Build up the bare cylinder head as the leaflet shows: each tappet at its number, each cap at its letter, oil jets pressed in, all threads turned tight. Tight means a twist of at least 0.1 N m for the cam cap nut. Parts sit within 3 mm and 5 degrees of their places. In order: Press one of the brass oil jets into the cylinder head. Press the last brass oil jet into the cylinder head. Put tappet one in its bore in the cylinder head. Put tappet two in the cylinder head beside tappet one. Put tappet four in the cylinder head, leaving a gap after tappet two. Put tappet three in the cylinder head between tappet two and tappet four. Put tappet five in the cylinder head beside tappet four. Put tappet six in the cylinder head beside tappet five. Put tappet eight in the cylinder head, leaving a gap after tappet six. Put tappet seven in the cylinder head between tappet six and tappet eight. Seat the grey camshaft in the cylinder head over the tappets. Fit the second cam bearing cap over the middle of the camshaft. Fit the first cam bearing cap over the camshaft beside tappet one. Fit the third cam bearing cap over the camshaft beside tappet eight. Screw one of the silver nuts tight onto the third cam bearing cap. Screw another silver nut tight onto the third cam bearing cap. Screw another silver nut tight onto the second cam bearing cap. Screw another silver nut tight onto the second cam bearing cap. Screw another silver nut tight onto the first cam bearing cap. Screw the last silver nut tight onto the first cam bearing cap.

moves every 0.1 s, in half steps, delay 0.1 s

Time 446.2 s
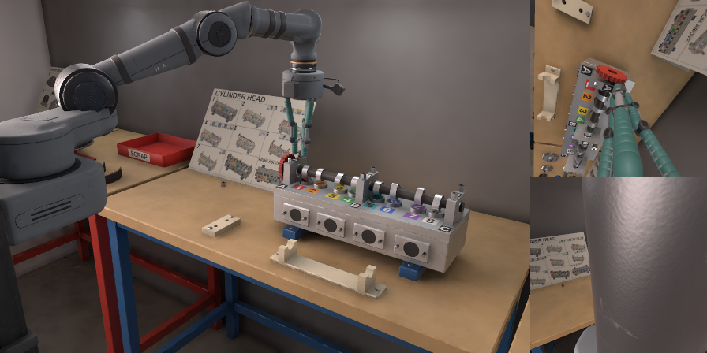C519 R526583542499600500455499589019e475509514

R499500502500408500500
R502498501500388500500
R501498498500384500500
R501498498500384500500
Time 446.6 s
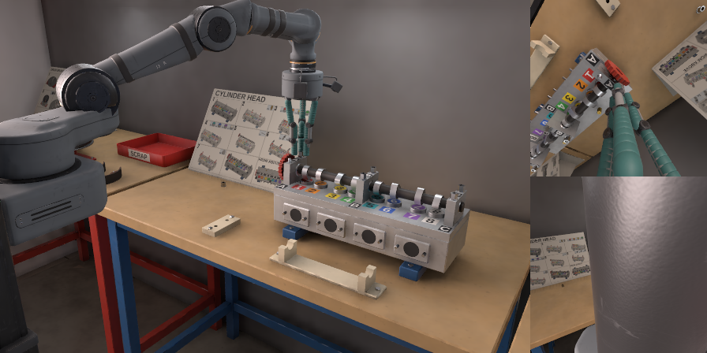C519 R525583542499600500415499553019e475506513

R502498501500384500500e504490498
R502498501502384501500
R500500500502384501500
R501500498500386500500
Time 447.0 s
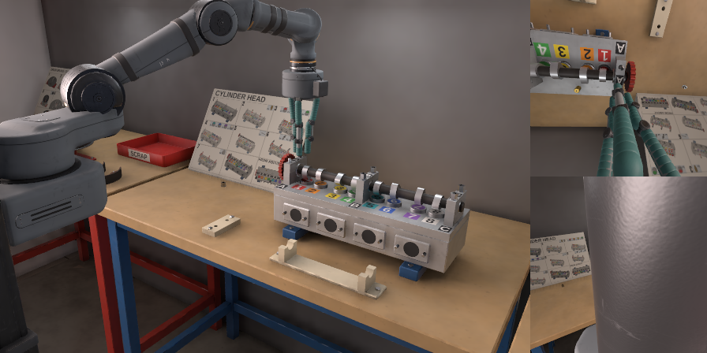C519 R526583542499600500405499469019e476503513

R500500500500386500500
R499500502499384502500
R500500500500384500500
R501500498502384501500
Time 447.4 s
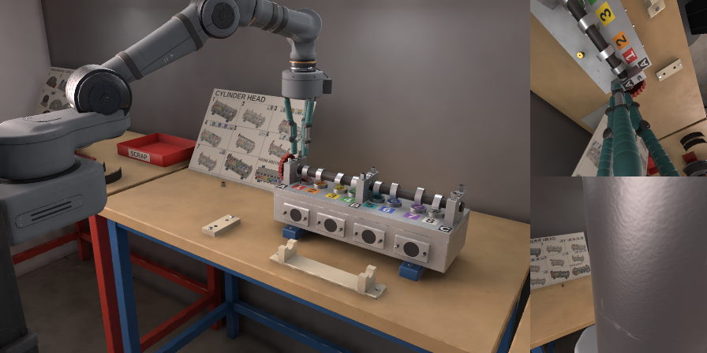C519 R525583542499600499463499407019e477500511

R500500500500384503500
R502498501500384500500
R500500500500386500500
R497500500500384503500
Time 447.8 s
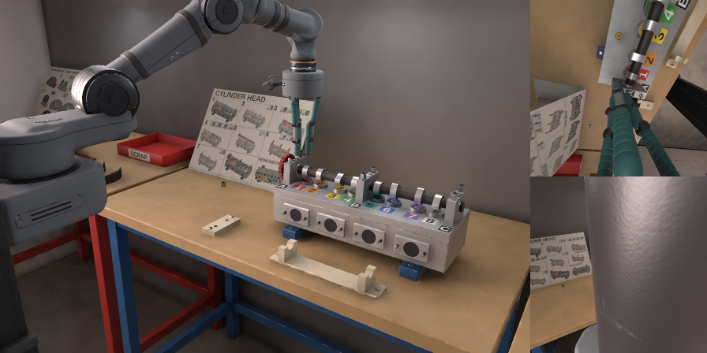C519 R526583542500600500547500412019e478497510

R500500500500386503500
R501500498502384501500
R500500500500384500500
R499500502500384500500
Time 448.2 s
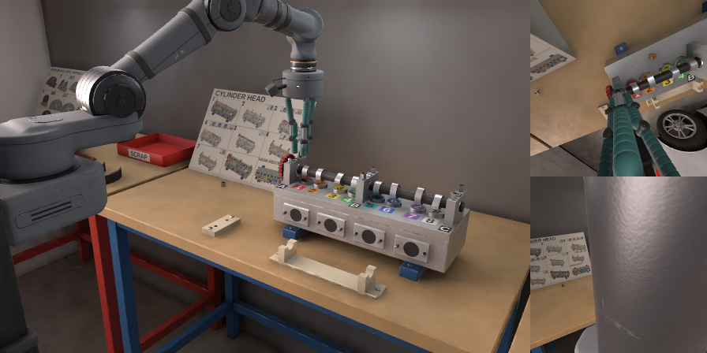C519 R526583542499600500598501480019e480496508

R499502502500386500500
R501502498502386501500
R501500498500392503500
R500500500500432500500
